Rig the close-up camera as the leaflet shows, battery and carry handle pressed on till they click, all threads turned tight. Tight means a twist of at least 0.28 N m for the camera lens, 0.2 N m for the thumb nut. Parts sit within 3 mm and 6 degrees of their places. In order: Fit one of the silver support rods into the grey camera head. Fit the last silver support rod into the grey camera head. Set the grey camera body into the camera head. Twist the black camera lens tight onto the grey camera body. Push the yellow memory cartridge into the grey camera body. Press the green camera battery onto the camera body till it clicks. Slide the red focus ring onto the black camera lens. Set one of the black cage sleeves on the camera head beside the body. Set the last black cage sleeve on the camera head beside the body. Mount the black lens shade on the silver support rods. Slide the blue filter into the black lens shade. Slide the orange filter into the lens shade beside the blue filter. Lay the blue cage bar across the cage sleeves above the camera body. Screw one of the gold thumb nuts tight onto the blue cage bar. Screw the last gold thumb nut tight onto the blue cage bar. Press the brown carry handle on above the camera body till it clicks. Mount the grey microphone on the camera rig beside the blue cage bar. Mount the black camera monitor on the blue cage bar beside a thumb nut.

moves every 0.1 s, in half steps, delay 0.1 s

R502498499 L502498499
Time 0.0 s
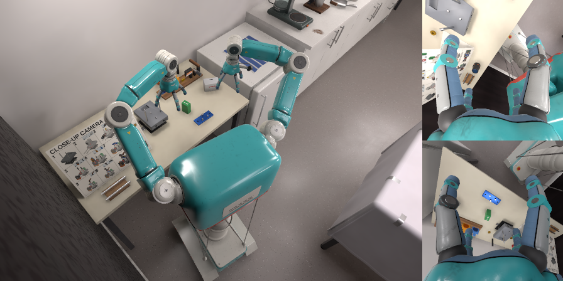C556 R529731498501600500415501448126t500427623i572500623m500572623r428500623e598690485 L459723461500600500585500552126t500573623i573500623m500427623r427500623e419684402

R502494499 L502494499
R502486499e500498503 L502488499e497498503
R500476497e500492506 L502478496e495492504
R500468497e499482508 L500468497e495482504
R500462497e500474506 L502460499e497472505
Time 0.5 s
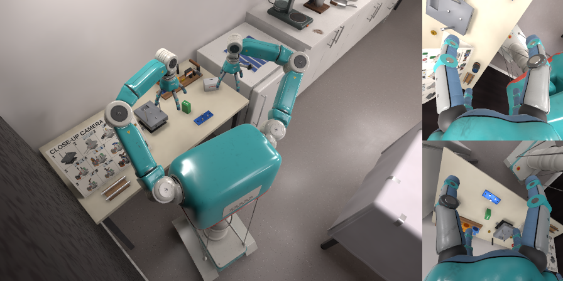C556 R529728498501600500415501448126t500427623i572500623m500572623r428500623e598689486 L459721461501600500585500552126t500573623i573500623m500427623r427500623e419684402

R502454499e498466504 L502452499e498466504
R502446499e497464503 L502446499e503464503
R500446497e497464503 L500448497e503464503
R500450497e497464503 L502450499e501464502
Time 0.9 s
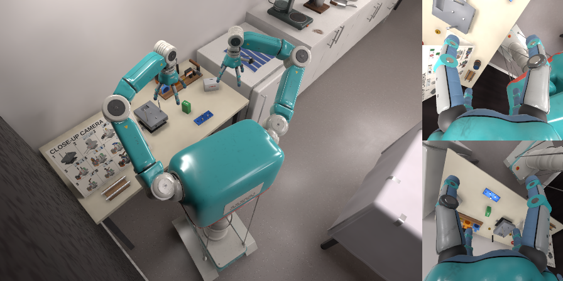C556 R529717498501600500415501448126t500427623i572500623m500572623r428500623e597681487 L459710461501600500585500552126t500573623i573500623m500427623r427500623e419675403

R502454499e500464503 L502454499e501464502
R502458499e501466502 L502458499e498464501
R502458499e500464503 L500458497e498464501
R502456499e500462503 L500454497e498462501
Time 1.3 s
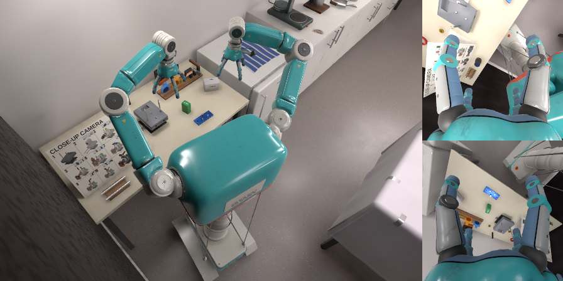C556 R529709498501600500415501448126t500427623i572500623m500572623r428500623e597675487 L459702461500600500585500552126t500573623i573500623m500427623r427500623e419669404

R502454499e500462503 L502452499e501460502
R500452497e498462501 L502452499e501460502
R500454497e498462501 L502456499e500464503
R502460499e500464503 L502460499e498464501
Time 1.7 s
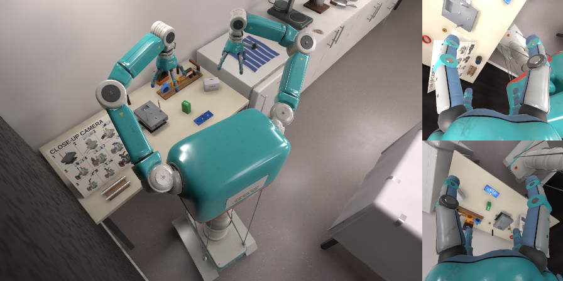C556 R529698498501600500415501448126t500427623i572500623m500572623r428500623e597664488 L459691461501600500585500552126t500573623i573500623m500427623r427500623e420658404

R502458499e500464503 L502458499e498462501
R502454499e498462501 L502454499e498462501
R500454497e498462501 L500454497e498462501
R500456497e500464503 L500454497e498462501
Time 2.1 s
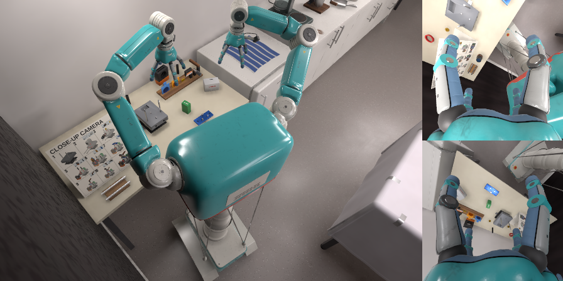C556 R529690498501600500415501448126t500427623i572500623m500572623r428500623e597656488 L459683461501600500585500552126t500573623i573500623m500427623r427500623e419650404

R502456499e500464503 L502456499e498462501
R502454499e500462503 L502456499e500462503
R502454499e500462503 L502456499e498462501
R502454499e498464504 L500454497e498462501
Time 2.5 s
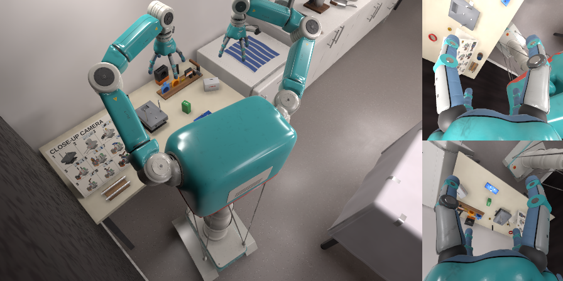C556 R529680498501600500415501448126t500427623i572500623m500572623r428500623e596648489 L459673461500600500585500552126t500573623i573500623m500427623r427500623e419642405

R502456499e498464504 L500456497e498464501
R502458499e498466504 L502456499e500464503
R500460497e498468504 L502460499e498466504
R500468497e500470506 L502468499e495470504
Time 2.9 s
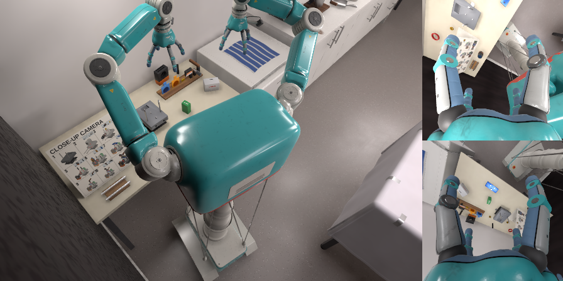C556 R529673499501600500415501448126t500427623i572500623m500572623r428500623e596643489 L459666461501600500585500552126t500573623i573500623m500427623r427500623e419636405

R500478497e501480504 L502478499e495480504
R502486499e500492503 L502486499e497492503
R502494499e500502503
hold
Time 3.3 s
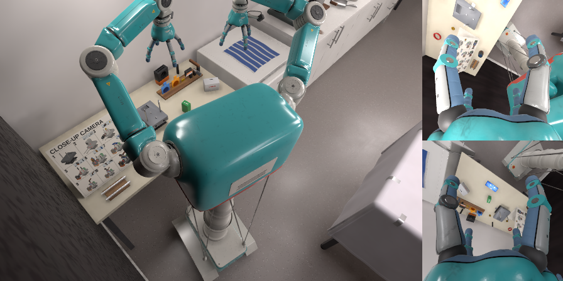C556 R529668498501600500415501448126t500427623i572500623m500572623r428500623e596639490 L459661461501600500585500552126t500573623i573500623m500427623r427500623e418631406

hold
hold
E496510
E486534
E475560
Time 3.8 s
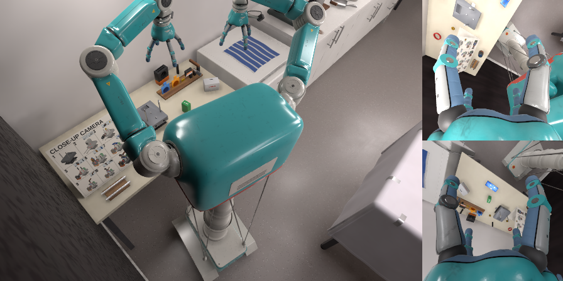C556 R529668498501600500415501448126t500427623i572500623m500572623r428500623e596639491 L459661461500600500585500552126t500573623i573500623m500427623r427500623e418631406

E469574
E473565
hold
hold
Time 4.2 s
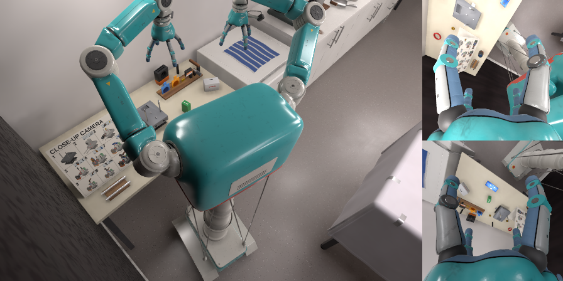C556 R529668498501600500415501448126t500427623i572500623m500572623r428500623e596639491 L459661461500600500585500552126t500573623i573500623m500427623r427500623e418631406

hold
hold
hold
hold
hold
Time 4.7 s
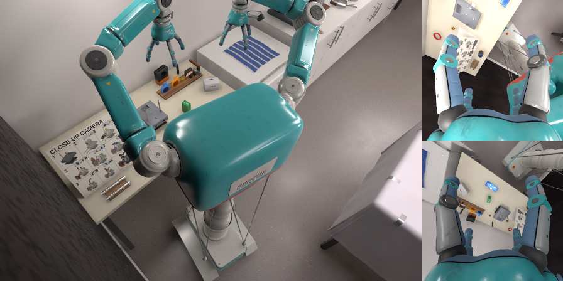C556 R529668498501600500415501448126t500427623i572500623m500572623r428500623e596639491 L459661461500600500585500552126t500573623i573500623m500427623r427500623e419631406

L503498497
L505500497500500497500
L510500498501502493500
L518502500502504489500
L527506500502504483500e494504498
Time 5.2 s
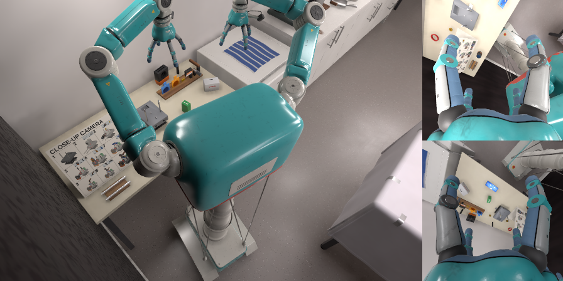C556 R529668498501600500415501448126t500427623i572500623m500572623r428500623e596639491 L460661461504600500586496552126t500573623i573500623m500427623r427500623e418632406

L535508499501504477500e493504496
L544506498501504472500e490506496
L551504496500502466500e487512499
L556500496500502460500e484514497
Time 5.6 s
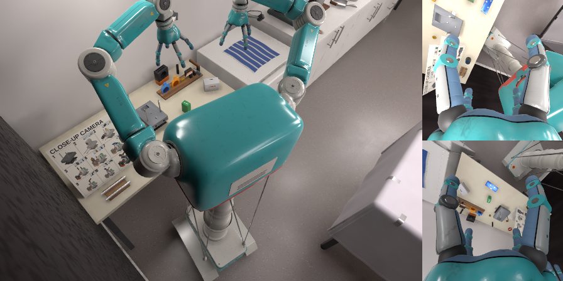C556 R529668498501600500415501448126t500427623i572500623m500572623r428500623e596639491 L470663461525597501584478549126t500573623i573500623m500427623r427500623e416634406

L562496496501500456500e484514497
L566490497499498452500e483516496
L569480497499496446500e481518497
L566470497497492442500e478520494
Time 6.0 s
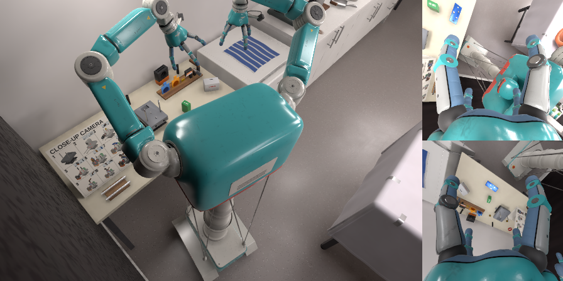C556 R529668498501600500415501448126t500427623i572500623m500572623r428500623e596639490 L485661461557582501571450550126t500573623i573500623m500427623r427500623e413637405

L564460500493486438500e478522494
L557452505490482438500e480524496
L548446512489478437500e478522492
L534440519486472434500e475522489
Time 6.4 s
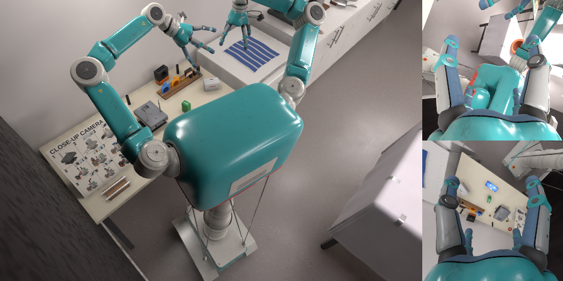C556 R529668498501600500415501448126t500427623i572500623m500572623r428500623e596639491 L497653462584554505541430559126t500573623i573500623m500427623r427500623e409640404

L519440530480466435500e475526489
L503444540476462436500e477528490
L485452551472456438500e475528489
L469464560466452441500e476526487
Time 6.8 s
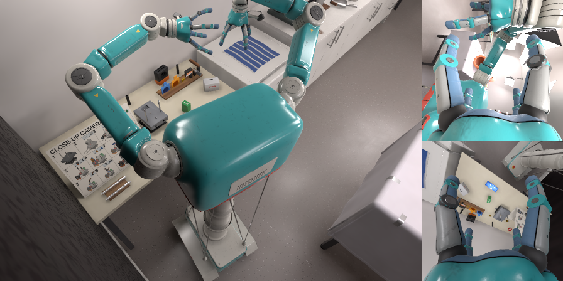C556 R529668498501600500415501448126t500427623i572500623m500572623r428500623e596639490 L499640470596512524490433574126t500573623i573500623m500427623r427500623e404645402

L452482564461448447500e476530487
L438506568456446453500e478528486
L427530566452444458500
L419556560446444464500
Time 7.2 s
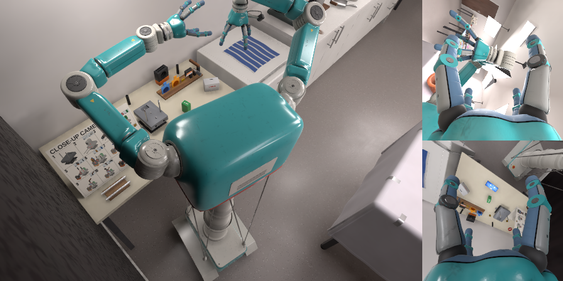C556 R529668498501600500415501448126t500427623i572500623m500572623r428500623e596639491 L488638485581491558442470576126t500573623i573500623m500427623r427500623e400651399

L417578547443444469500e479530484
L417600531437446475500e481532486
L420620513434450482500e483526486
L424630493434452488500e483522483
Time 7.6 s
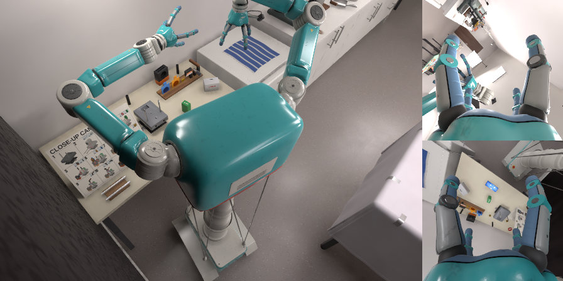C556 R529668498501600500415501448126t500427623i572500623m500572623r428500623e596639491 L469657495550509586414515549126t500573623i573500623m500427623r427500623e395657395

L430634471431456493500e486522485
L438636449430462498500e486518483
L446630431431466501500e486516483
L455622418434472503500e488516484
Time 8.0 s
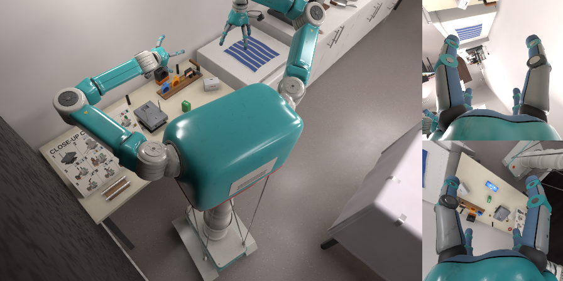C556 R529668499501600500415501448126t500427623i572500623m500572623r428500623e596639490 L454688488525551582406534508126t500573623i573500623m500427623r427500623e392661392

L462608406437476506500e488514484
L466596399438480507500e489518485
L473580397440486508500e491514486
L477566398444490510500e494514492
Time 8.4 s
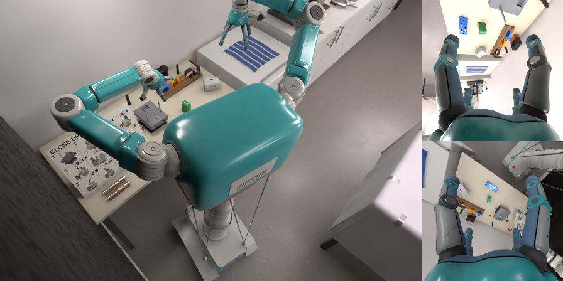C556 R529668498501600500415501448126t500427623i572500623m500572623r428500623e596639491 L446712467511584553406527478126t500573623i573500623m500427623r427500623e389665388

L482550402450492509500e494512489
L484538409457496507500e495510490
L487530417459498507500e495512493
L488516431468498506500e498508496
